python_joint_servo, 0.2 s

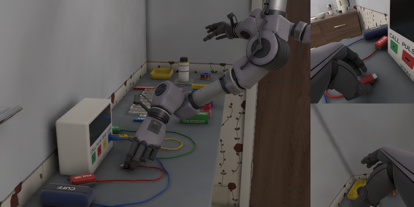R joints -13 4 116 142 32 -75, 520 -226 261, 87 27 -42, 39 -89 23, 96, tips 15 -12 123, 26 105 124, 5 106 125, -16 106 122, -40 102 103. L joints -13 22 68 -29 -66 145, 280 596 21, 30 28 -91, 50 -86 -10, 28, tips 15 -26 124, 22 -68 125, 5 -68 126, -11 -40 66, -27 -38 60. Torso joints 624. Base. Camera -430 1417 541, 58 -76 -31, -80 -60 -1
right.servo_j([-0.232, 0.067, 2.031, 2.487, 0.550, -1.316])
right.gripper.move(0.096)
right.move_thumb(0.015, -0.012, 0.123)
right.move_index(0.026, 0.105, 0.124)
right.move_middle(0.005, 0.106, 0.125)
right.move_ring(-0.016, 0.106, 0.122)
right.move_little(-0.040, 0.102, 0.103)
left.servo_j([-0.223, 0.383, 1.195, -0.506, -1.144, 2.537])
left.gripper.move(0.028)
left.move_thumb(0.015, -0.026, 0.124)
left.move_index(0.022, -0.068, 0.125)
left.move_middle(0.005, -0.068, 0.126)
left.move_ring(-0.011, -0.040, 0.066)
left.move_little(-0.027, -0.038, 0.060)
torso.move(0.624)
base.move(0.000, 0.000, 0.000)

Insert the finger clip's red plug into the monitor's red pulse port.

left.servo_j([-0.165, 0.396, 1.196, -0.366, -1.266, 2.433])
left.move_index(0.022, -0.069, 0.125)
left.move_little(-0.027, -0.037, 0.060)
